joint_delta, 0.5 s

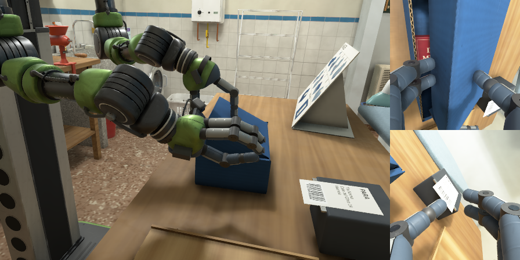R joints 17 0 93 38 -61 -16, 657 -277 994, 99 10 -14, 17 -46 87, 21, tips 0 -19 145, 12 18 147, -12 19 146. L joints -44 9 91 -55 -52 -118, 572 -86 979, 49 -3 -87, 87 3 49, 47, tips 0 31 145, 12 -33 147, -12 -32 146. Torso joints 740. Base. Camera 666 -734 1206, -22 90 -37, 97 25 3

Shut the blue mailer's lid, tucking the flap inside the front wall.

R497507495487498493501t500499500i500501500m500501500 L499497499495505506485t500497500i500503500m500503500 B500500500
